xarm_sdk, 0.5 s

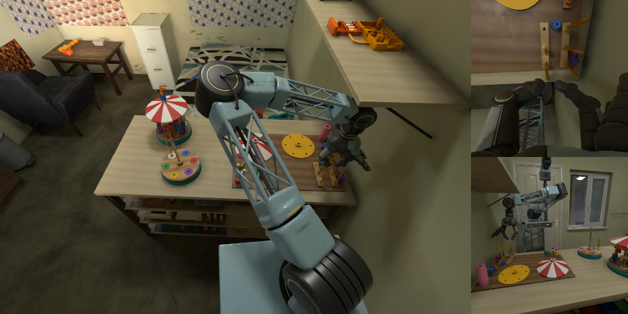R 493 -265 190, -1 -9 -100, -18 -98 9, 18, tips 0 -21 176, 30 125 157, 0 19 178, -30 124 157. Camera 15 198 899, 61 -5 -79, -8 -100 0
arm.set_servo_cartesian([492.6, -264.7, 190.0, 175.0, -0.4, -10.1])
arm.set_gripper_position(98)
arm.move_thumb(0.0, -21.4, 175.7)
arm.move_index(30.3, 124.7, 156.7)
arm.move_middle(0.0, 19.4, 178.2)
arm.move_ring(-30.3, 124.3, 157.1)

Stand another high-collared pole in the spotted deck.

arm.set_servo_cartesian([493.0, -265.2, 155.4, 174.9, -0.3, -10.1])
arm.set_gripper_position(45)
arm.move_thumb(0.0, -16.4, 175.7)
arm.move_index(30.3, 124.5, 156.9)
arm.move_middle(0.0, 14.2, 178.2)
arm.move_ring(-30.3, 123.8, 157.4)
